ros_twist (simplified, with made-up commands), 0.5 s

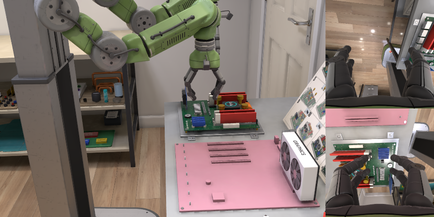R 400 -38 125, -2 2 -100, -100 -7 1, 50, tips 18 -33 146, 18 33 146, -18 33 146, -18 -33 147. L 435 356 168, 0 0 -100, 13 -99 0, 126, tips 18 74 147, 18 -74 147, -18 -74 147, -18 74 147. Base. Camera 368 -1186 588, -8 91 -41, 100 7 -4

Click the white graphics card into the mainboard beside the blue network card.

right_twist: {linear: {x: 0.123, y: -0.203, z: 0.024}, angular: {x: 0.00, y: -0.02, z: 0.00}}
right_gripper: {position: 0.050}
right_thumb: {thumb_x: 0.000, thumb_y: 0.000, thumb_z: 0.000}
right_index: {index_x: 0.000, index_y: 0.000, index_z: 0.000}
right_middle: {middle_x: 0.000, middle_y: 0.000, middle_z: 0.000}
right_ring: {ring_x: 0.000, ring_y: 0.000, ring_z: 0.000}
left_twist: {linear: {x: 0.000, y: 0.000, z: 0.000}, angular: {x: 0.00, y: 0.00, z: 0.00}}
left_gripper: {position: 0.126}
left_thumb: {thumb_x: 0.000, thumb_y: 0.000, thumb_z: 0.000}
left_index: {index_x: 0.000, index_y: 0.000, index_z: 0.000}
left_middle: {middle_x: 0.000, middle_y: 0.000, middle_z: 0.000}
left_ring: {ring_x: 0.000, ring_y: 0.000, ring_z: 0.000}
cmd_vel: {linear: {x: 0.000, y: 0.000}, angular: {z: 0.000}}
